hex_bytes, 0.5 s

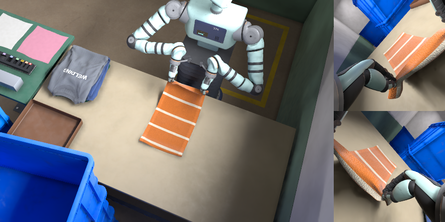R 115 1720 1132, 0 100 0, -38 0 -93, 0, tips 12 32 105, 18 40 104, 3 43 107. L 297 1720 1059, 0 100 1, 38 0 93, 0, tips 12 -33 104, 18 -41 105, 1 -43 105. Base. Camera 2671, 4 88 47, 100 -5 0

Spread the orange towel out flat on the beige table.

8037937DE7FD805802FFF80080080080080080080080080080486D7D98167FF800FFF8008008008008008008008008005338017E6
